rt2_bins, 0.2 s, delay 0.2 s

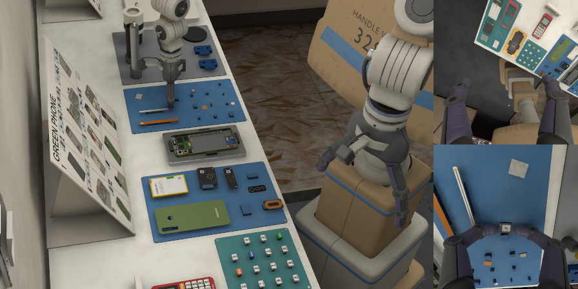R 139 -588 0, 0 0 -100, -64 -77 0, 25, tips 0 -21 130, 0 20 130. L 386 136 416, 0 0 -100, 0 -100 0, 126, tips 0 75 146, 0 -74 147. Base. Camera 1002 404 1096, -53 -49 -69, -72 69 6

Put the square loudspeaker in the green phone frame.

0 128 128 128 128 128 128 230 128 131 128 128 126 128 128 128 128 128 128 128 0 128 128 128 128 128 128 128 128 128
